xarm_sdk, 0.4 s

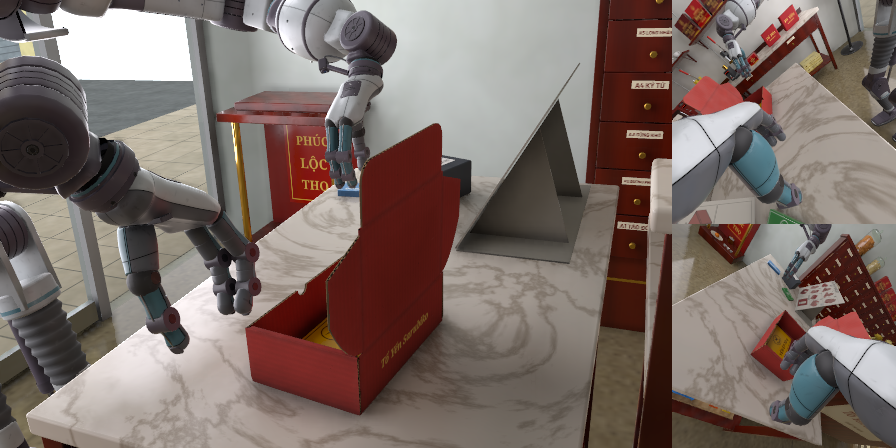R 636 -249 161, 26 -4 -97, 13 99 0, 60, tips 21 18 153, 30 98 155, 6 98 154. L 552 353 129, 11 -2 -99, -4 100 -3, 85, tips 21 -5 153, 30 -110 155, 6 -111 154. Base. Camera 1013 -736 482, -39 85 -36, 92 40 -6
right.set_servo_cartesian([636.0, -249.1, 161.3, -179.8, 15.0, 172.3])
right.set_gripper_position(426)
right.move_thumb(21.2, 17.9, 153.0)
right.move_index(29.7, 97.8, 154.7)
right.move_middle(5.9, 98.2, 154.4)
left.set_servo_cartesian([552.4, 353.2, 129.4, -178.3, 6.1, -177.3])
left.set_gripper_position(609)
left.move_thumb(21.4, -4.8, 153.3)
left.move_index(29.7, -110.1, 154.6)
left.move_middle(6.1, -110.8, 154.3)
base.move(0.0, 0.0, 0.0)

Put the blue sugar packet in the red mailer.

right.set_servo_cartesian([635.9, -249.4, 161.3, -179.8, 14.9, 172.3])
right.move_thumb(21.3, 17.7, 153.0)
right.move_index(29.7, 97.5, 154.7)
right.move_middle(5.9, 98.3, 154.3)
left.set_servo_cartesian([524.1, 447.2, 126.2, -178.2, 5.6, -175.5])
left.set_gripper_position(619)
left.move_thumb(21.5, -4.9, 153.3)
left.move_index(30.6, -111.7, 154.7)
left.move_middle(5.3, -111.7, 154.3)
